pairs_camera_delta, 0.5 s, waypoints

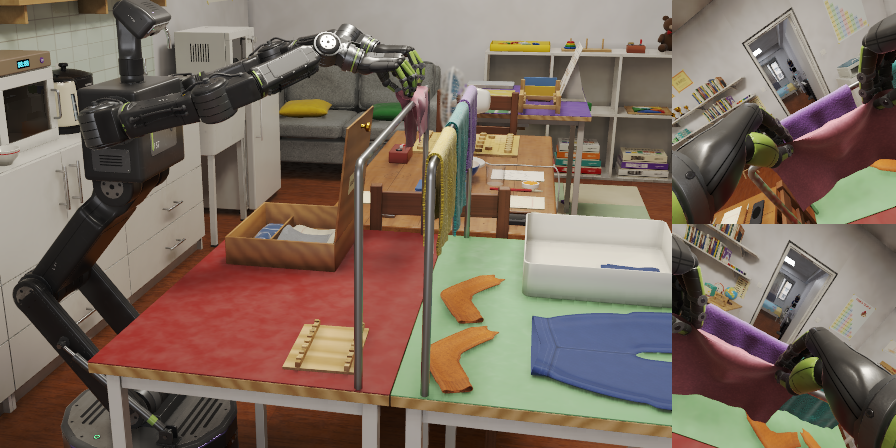R 174 -318 2010, 56 77 30, 81 -46 -36, 0, tips 14 38 123, 21 51 125, 4 51 125, -12 53 121, -28 50 109. L 203 -365 2154, 49 87 -2, -82 47 34, 0, tips 16 -40 124, 21 -54 126, 4 -53 125, -12 -53 121, -28 -50 109. Base. Camera 1527, -1 -95 -30

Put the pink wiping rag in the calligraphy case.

R: position x=-2 y=-4 z=-1 rotation rx=+0.1 ry=+0.0 rz=+0.0 grip=+1 thumb thumb_x=+2 thumb_y=+12 thumb_z=-4 index index_x=-1 index_y=-9 index_z=-3 middle middle_x=+0 middle_y=-4 middle_z=-1 ring ring_x=+0 ring_y=+1 ring_z=+0 little little_x=+0 little_y=-1 little_z=+0 | L: position x=-3 y=-4 z=-1 grip=+1 thumb thumb_x=+1 thumb_y=-12 thumb_z=-5 index index_x=-1 index_y=+10 index_z=-4 middle middle_x=+0 middle_y=+3 middle_z=-2 ring ring_x=+0 ring_y=+0 ring_z=+0 little little_x=+0 little_y=+1 little_z=+0 | base forward=+0 left=+0 turn_left=+0.0
